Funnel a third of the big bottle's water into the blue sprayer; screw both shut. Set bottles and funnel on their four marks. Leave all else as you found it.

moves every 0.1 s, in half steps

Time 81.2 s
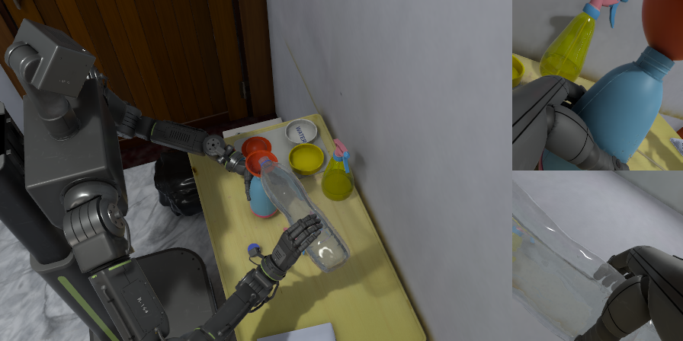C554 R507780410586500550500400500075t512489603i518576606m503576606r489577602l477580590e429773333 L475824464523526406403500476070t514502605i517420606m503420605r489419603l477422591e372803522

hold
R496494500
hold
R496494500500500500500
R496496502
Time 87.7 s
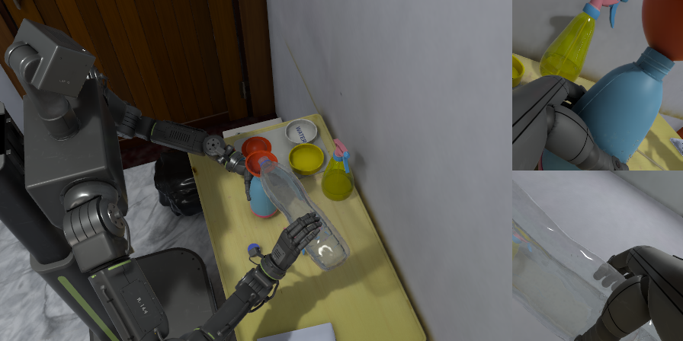C554 R507778410586500550498400503075t512489603i518576606m503576606r489577602l477580590e429772332 L475824464523526406403500476069t513502605i517420606m503420605r489419603l476422591e372803522

R498504500504500502500
R498506502506500502500
R498508502506500504500
R496510502508500504500
R496512502508500504500
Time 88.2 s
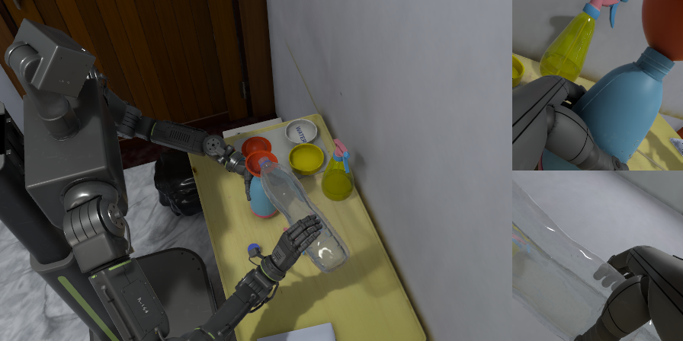C554 R507781410586500550500400499075t512489603i518576606m503576606r489577602l477580590e429773333 L475824464523526406403500476069t513502605i517420606m503420605r489419603l476422591e372803522

R496516502510500506500
R496518502510500506500
R496520502512500506500
R496520502512500506500
R496520502512500508500
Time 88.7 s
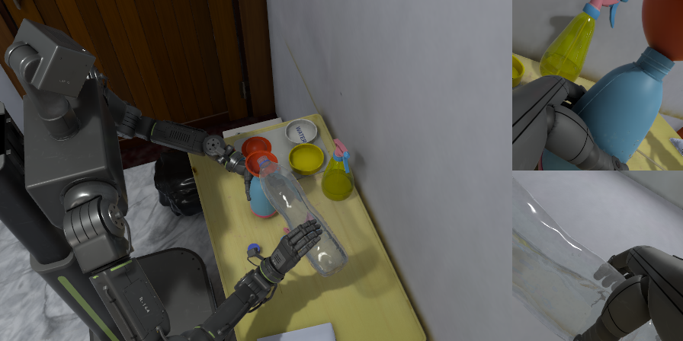C554 R507785410586500550504400492075t513489603i518577606m503576606r489577602l477580590e428777335 L475824464523526406403500476069t513502605i517420606m503420605r489419603l476422591e372803522

R496518502512500508500
R496516504512500506500
R496512504510500504500
R498510502508500504500
R496508502506500504500
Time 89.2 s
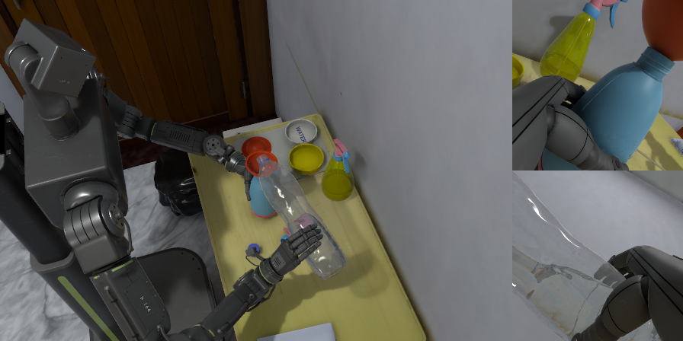C554 R506789410586500550509402484075t514489603i518577606m503576606r489577602l477579590e428780338 L475824464523526406403500476069t513502605i517420606m503420605r489419603l476422591e372803522

R496506502
R496504502504500502500
hold
R498500502
hold
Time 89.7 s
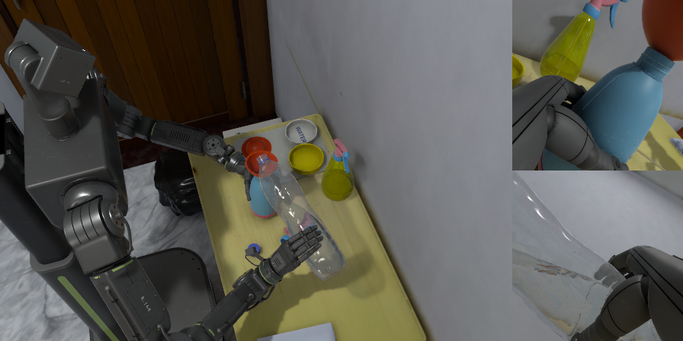C554 R506791411586500550510402482075t515489603i517577606m503576606r489577602l477579590e427781339 L475824464523526406403500476069t513502605i517420606m503420605r489419603l476422591e372803522

R496498500500500500500
hold
R496496500
hold
R498496502
